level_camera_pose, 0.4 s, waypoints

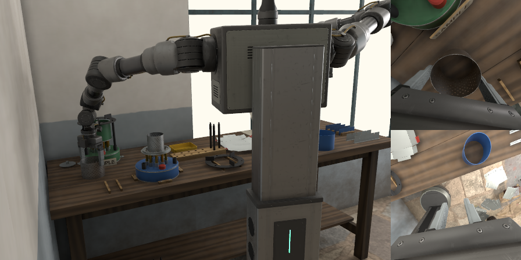R 574 258 1617, 1 100 0, 96 -1 29, 38. L -488 514 1483, -1 100 0, 88 1 -48, 104. Base. Camera 582, -1 25 97, 100 3 0
R644565654501600500596499529038 L378628621499600500588501452104 B500500500

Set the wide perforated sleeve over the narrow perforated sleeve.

R644565654501600500595499530038 L379615621499600501588501452094
